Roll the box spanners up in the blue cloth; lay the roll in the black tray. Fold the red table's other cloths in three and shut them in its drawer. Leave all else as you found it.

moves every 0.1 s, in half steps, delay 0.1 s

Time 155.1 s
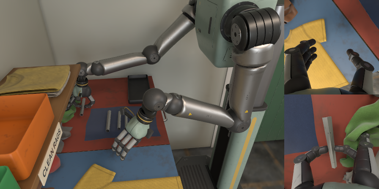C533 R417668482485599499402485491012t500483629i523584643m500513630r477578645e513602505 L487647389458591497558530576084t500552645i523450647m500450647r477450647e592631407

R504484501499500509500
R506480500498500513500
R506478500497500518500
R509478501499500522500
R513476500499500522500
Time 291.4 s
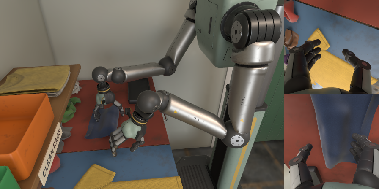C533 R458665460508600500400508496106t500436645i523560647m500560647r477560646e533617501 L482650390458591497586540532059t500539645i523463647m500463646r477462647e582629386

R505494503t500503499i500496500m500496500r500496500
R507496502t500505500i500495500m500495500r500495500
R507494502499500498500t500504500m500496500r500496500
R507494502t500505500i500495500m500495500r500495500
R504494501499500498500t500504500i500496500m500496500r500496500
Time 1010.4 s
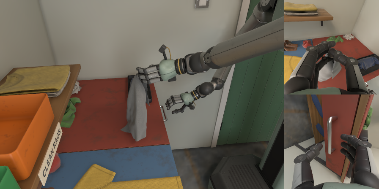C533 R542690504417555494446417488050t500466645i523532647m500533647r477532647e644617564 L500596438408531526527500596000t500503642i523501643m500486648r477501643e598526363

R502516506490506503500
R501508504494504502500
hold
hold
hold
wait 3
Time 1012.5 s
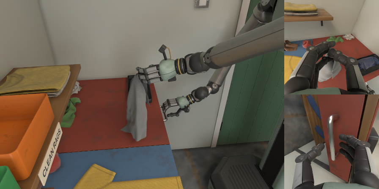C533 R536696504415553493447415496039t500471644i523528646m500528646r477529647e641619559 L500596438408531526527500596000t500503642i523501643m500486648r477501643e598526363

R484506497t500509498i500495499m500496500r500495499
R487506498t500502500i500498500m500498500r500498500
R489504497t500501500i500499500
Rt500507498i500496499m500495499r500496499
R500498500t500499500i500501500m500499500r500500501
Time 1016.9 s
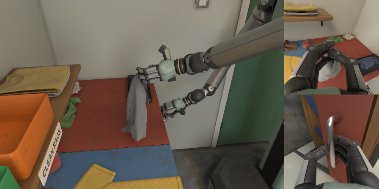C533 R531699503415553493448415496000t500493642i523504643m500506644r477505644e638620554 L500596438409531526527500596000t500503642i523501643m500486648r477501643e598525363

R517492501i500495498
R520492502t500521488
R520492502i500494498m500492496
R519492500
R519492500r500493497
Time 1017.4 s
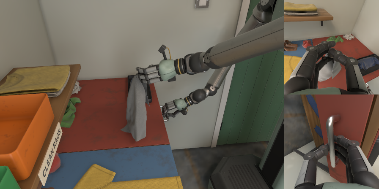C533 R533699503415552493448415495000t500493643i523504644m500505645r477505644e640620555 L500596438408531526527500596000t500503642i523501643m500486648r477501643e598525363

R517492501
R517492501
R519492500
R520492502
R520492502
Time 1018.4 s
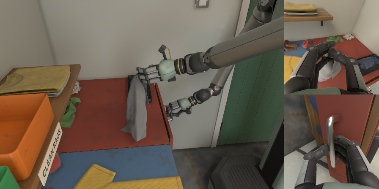C533 R540699504415552493448415496000t500493643i523504644m500505644r477505644e644620558 L500596438409531526527500596000t500503642i523501643m500486648r477501643e598525363

hold
hold
hold
R517492501
R526494502
R534494501t500521488i500493496
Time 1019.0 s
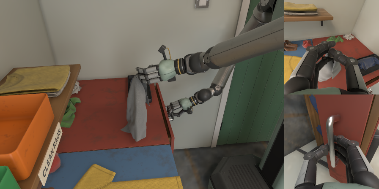C533 R541699504415552493448415496000t500493643i523504644m500505645r477505644e645620558 L500596438409531526527500596000t500503642i523501643m500486648r477501643e598525363

R540494502r500493496
R545496502e514494518
R547496503i500493497m500491496r500492496
R549496503
R551496502
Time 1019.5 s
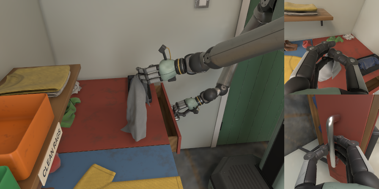C533 R550699505415552493448415496000t500493643i523503644m500505645r477504644e649620562 L500596438409531526527500596000t500503642i523501643m500486648r477501643e598526363

R551496502
R549496503
R549496503
R551496502
R551496502
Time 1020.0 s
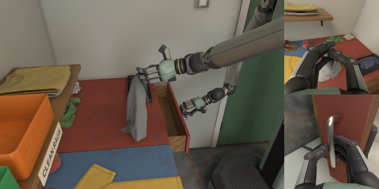C533 R562699506415552493448415496000t500493643i523503644m500505645r477505644e655619564 L500596438408531526527500596000t500503642i523501643m500486648r477501643e598526363

R551496502
R549496503
R549496503e515492514
R549496503
R551496502
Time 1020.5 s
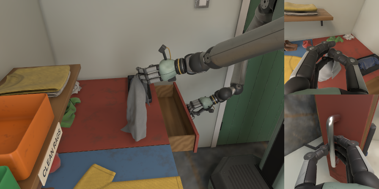C533 R573699507415552493448415496000t500493643i523503644m500505645r477505644e661618567 L500596438408531526527500596000t500503642i523501643m500486648r477501643e598526363

R551496502
R549496503
R547496502
R542496501
R538496500
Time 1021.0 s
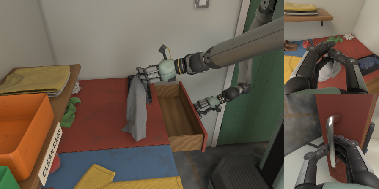C533 R583699508415552494448415496000t500493643i523503644m500505645r477505644e666617568 L500596438408531526527500596000t500503642i523501643m500486648r477501643e598526363

R532496500
R523496499
hold
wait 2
R510496499
R515496499
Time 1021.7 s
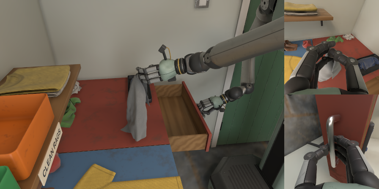C533 R587699508415552494448415496000t500494643i523503644m500505645r477504644e669617569 L500596438409531526527500596000t500503642i523501643m500486648r477501643e598526363

R519496500
R521496500
R521496500
R521496500
R521496500
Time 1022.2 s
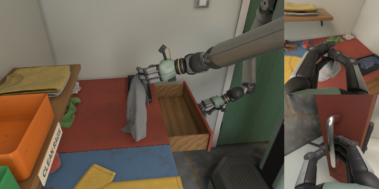C533 R590699508415552494448415496000t500494643i523503644m500505645r477505644e671616569 L500596438408531526527500596000t500503642i523501643m500486648r477501643e598526363

R521496500
R521496500
R519496500
R519496500
R521496500
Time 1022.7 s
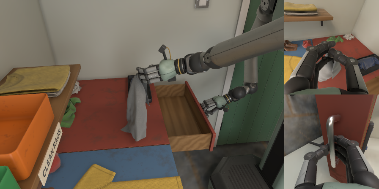C533 R593699509415552493448415496000t500494643i523503644m500505645r477504644e672616569 L500596438408531526527500596000t500503642i523501643m500486648r477501643e598526363

R521496500
R521496500
R521496500
R521496500
R521496500e498496507
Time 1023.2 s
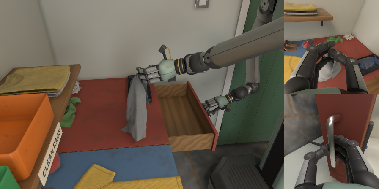C533 R596699509415552494448415496000t500494643i523503644m500505645r477505644e674616570 L500596438408531526527500596000t500503642i523501643m500486648r477501643e598526363

R521496500e498496507
R519496500e504496505
R519496500
R521496500
R521496500
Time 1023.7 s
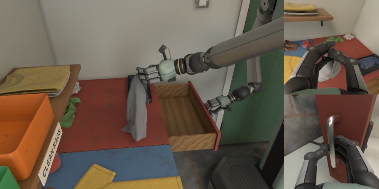C533 R599699509415552493448415496000t500494643i523503644m500505645r477504644e674615570 L500596438408531526527500596000t500503642i523501643m500486648r477501643e598526363

R521496500
R521496500
R521496500
R521496500
R519496500
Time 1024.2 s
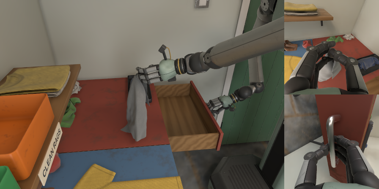C533 R602699509415552494448415496000t500494643i523503644m500505645r477504644e676615570 L500596438408531526527500596000t500503642i523501643m500486648r477501643e598526363

R519496500
R521496500
R521496500
R521496500
R521496500
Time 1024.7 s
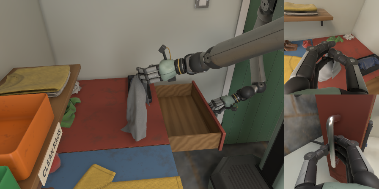C533 R605699510415552493448415496000t500494643i523503644m500505645r477504644e677615570 L500596438408531526527500596000t500503642i523501643m500486648r477501643e598526363

R521496500
R521496500
R519496500
R519496500
R521496500
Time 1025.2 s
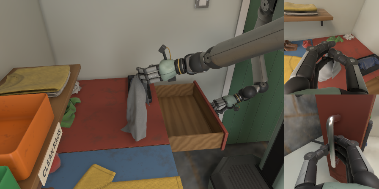C533 R609699510415552494448415496000t500494643i523503644m500505645r477504644e679614570 L500596438408531526527500596000t500503642i523501643m500486648r477501643e598526363

R521496500
R521496500
R521496500
R521496500
R521496500
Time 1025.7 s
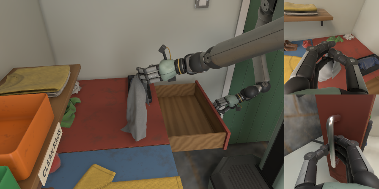C533 R612699510415552493448415496000t500494643i523503644m500505645r477504644e681614570 L500596438408531526527500596000t500503642i523501643m500486648r477501643e598526363

R521496500r500493497
R521496500
R521496500
R521496500
R521494500
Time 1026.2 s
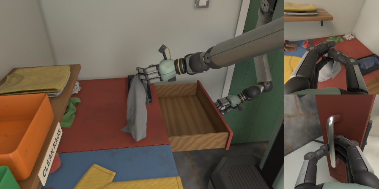C533 R615699511415552494448415496000t500494643i523503644m500505645r477505644e682613570 L500596438408531526527500596000t500503642i523501643m500486648r477501643e598526363

R521494500
R516496499
R512496498t500521488
hold
hold
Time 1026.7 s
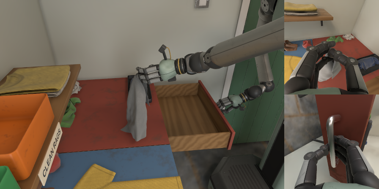C533 R617699511415552494448415496000t500494643i523503644m500506645r477505644e684613570 L500596438408531526527500596000t500503642i523501643m500486648r477501643e598526363

hold
Rr500492496
Rt500516491i500494497m500493497r500494497
Rt500506497i500498499m500498499r500498499
Rt500499500i500501500m500501500r500501500
R510496499
Ri500501500r500501500
Rt500501499i500501500m500501500r500501500
Rt500499499i500503500m500502500r500503500
hold
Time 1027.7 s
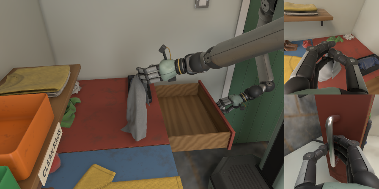C533 R617698511415552494448415496000t500490644i523505645m500507645r477507645e684613570 L500596438408531526527500596000t500503642i523501643m500486648r477501643e598526363

Ri500502499r500502499
Rt500501499
Rt500500499i500501499m500501500r500501499
Rt500496499i500505500m500504500r500504500
Rt500494501i500507501m500505501r500506501
Rt500494502i500508502r500506502
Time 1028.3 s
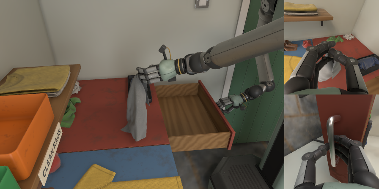C533 R618699511415553493448415496006t500488643i523511645m500511645r477512645e684613570 L500596438408531526527500596000t500503642i523501643m500486648r477501643e598526363

Rt500495502m500505501r500505502
Rt500496501m500504500r500503501
R500500500t500496501i500502501m500504501
Rt500495500i500503500m500504500r500503500
Ri500503500
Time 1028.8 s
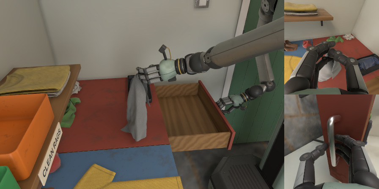C533 R618699511415553493448415496017t500482645i523518646m500517646r477518646e684613570 L500596438408531526527500596000t500503642i523501643m500486648r477501643e598526363

Rt500498500
Rt500498500i500502500m500502500r500502500
Rt500497500i500503500m500503500r500503500
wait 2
Rt500498500i500502500m500502500r500502500
Rt500497500i500502500m500503500r500503500
Rt500498500r500502500
Rt500496500i500504500m500504500r500504500
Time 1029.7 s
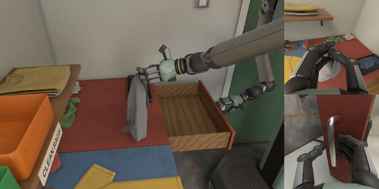C533 R618699511415553493448415496031t500474645i523524647m500524646r477524647e684613570 L500596438408531526527500596000t500503642i523501643m500486648r477501643e598526363

Ri500503500
Rr500502500
Ri500502500m500502500r500501500
Rt500499500r500501500
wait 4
R511490501501500497500 L504496501501498497500
R521478501500500494500 L506496504503496497500
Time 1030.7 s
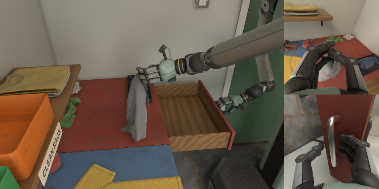C533 R618699511415553493448415496039t500471645i523528647m500528647r477528647e684613570 L500596438408531526527500596000t500503642i523501643m500486648r477501643e598526363

R526468502501500489500 L507494508507496496500
R523462499498502488500 L509496510510494492500
R513454496493508492500 L509492510511494490500
R506446492488514495500e521484508 L509492510511494490500
R496442487484516497500e530486501 L509492510512492492500
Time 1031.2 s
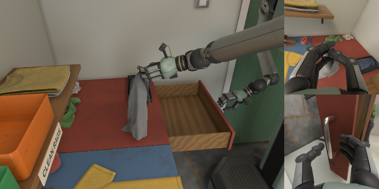C533 R623689510420560495440420500039t500471645i523528647m500528647r477528647e687607576 L502595440410535524522490597000t500503642i523501643m500486648r477501643e598526363

R489440485484518497500e536488495 L509492510514492491500
R482444483483518499500e527496491 L510492511513492489500
R477450482481516500500e513504489 L509492510511492490500r500501500
R472456480480514504500i500499500e503510489 L510494511511492490500
R467462477479514507500i500499500 L510494511511492490500m500515495
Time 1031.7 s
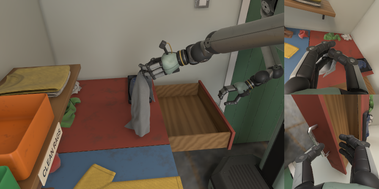C533 R619675507421561497440423521039t500471645i523528647m500528647r477528647e693606575 L504593443411540522514478597000t500503642i523501643m500486648r477501643e598527363

R463466476478514509500m500499500r500499500 L510492511512494492500t500490495i500501500
R462468474478514509500t500501500i500499500 L510492511512494492500
R462470474478514509500t500503500i500498500m500498500r500498500 L509492510511492490500
R462468474478514509500t500501500i500499500m500499500r500499500 L509492510511492490500
R462468474478514509500t500502500i500499500m500499500r500498500 L509492510514492491500t500489494m500516494
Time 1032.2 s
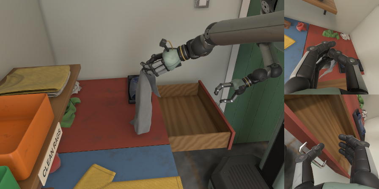C533 R609666500416555496449426544038t500471645i523527647m500527646r477527647e692610570 L506592446413546521505467594000t500503642i523502643m500486648r477501643e597528365

R462470473478514509500t500499500r500499500 L510492511514492491500
R462470473478514509500t500500501 L510492511511492490500r500501499
R460470475478514509500m500499500 L510492511511492490500
R459468478477512507500t500501500e481520473 L510492511512492492500
R459468478477510507500e475520476 L509492510512492492500
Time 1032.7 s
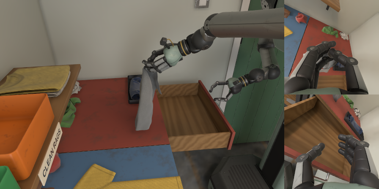C533 R598658493412547497463434565036t500472645i523526647m500526646r477526647e691616562 L508591449416551520495456589000t500503642i523502643m500486648r477502643e596529366

R457470478477508507500e475518481 L509494510511494490500
R453470479477506506500i500499500m500499500r500499500e472516486 L510494511511494490500
R451468480478504503500e469514489 L510492511511492490500
R450468481478504505500e467512490 L510492511511492490500
R450468481477504506500 L510492511512492492500
